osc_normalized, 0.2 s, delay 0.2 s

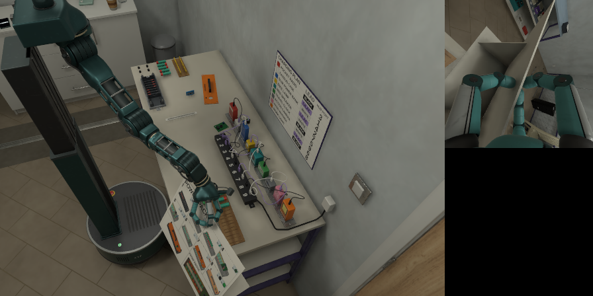R 360 -646 239, -19 -77 -61, -84 -19 50, 13, tips 0 -15 137, 12 7 137, -13 7 137. Base. Camera 221 -1145 1298, 22 60 -77, 94 -34 1

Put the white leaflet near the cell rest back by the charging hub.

[0.000, 0.000, 0.000, 0.000, 0.000, 0.000, 0.97, 0.000, 0.000, 0.000, -0.017, -0.013, 0.001, 0.023, -0.011, 0.001, 0.000, 0.000, 0.000]
